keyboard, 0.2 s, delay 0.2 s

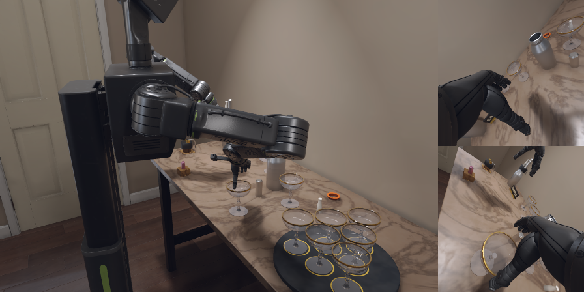R 58 537 1070, 1 100 7, 20 -7 98, 81, tips 13 -21 98, 18 99 98, 3 100 99, -10 100 96, -24 97 79. L 11 443 1379, 0 100 0, -97 0 -24, 81, tips 13 10 103, 18 -89 104, 3 -90 105, -11 -90 102, -24 -88 86. Base. Camera 675, -1 35 94, 100 2 0

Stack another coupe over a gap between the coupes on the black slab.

R> f8 w1
